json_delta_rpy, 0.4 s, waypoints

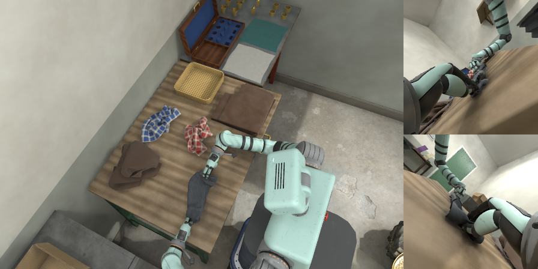R 462 -91 817, 7 64 -77, 9 76 64, 6, tips 13 30 104, 18 48 106, 4 49 106. L 431 141 815, 9 -66 -75, -10 74 -67, 0, tips 11 -44 102, 18 -39 104, 2 -40 104. Base. Camera 185 371 2148, 26 -43 -86, -89 -45 -5

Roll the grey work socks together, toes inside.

{"right": {"position": {"x": 0.1, "y": 0.5, "z": -2.2}, "grip": 0.00, "thumb": {"thumb_x": 4.2, "thumb_y": 31.2, "thumb_z": -16.8}, "index": {"index_x": -1.7, "index_y": -24.1, "index_z": -12.2}, "middle": {"middle_x": 0.6, "middle_y": -14.6, "middle_z": -7.3}}, "left": {"position": {"x": 0.3, "y": 0.0, "z": -2.1}, "thumb": {"thumb_x": 5.9, "thumb_y": -23.6, "thumb_z": -14.9}, "index": {"index_x": -2.1, "index_y": 17.5, "index_z": -10.1}, "middle": {"middle_x": 2.5, "middle_y": 8.4, "middle_z": -5.0}}, "base": {"forward": -0.1, "left": -0.1, "turn_left": 0.0}}
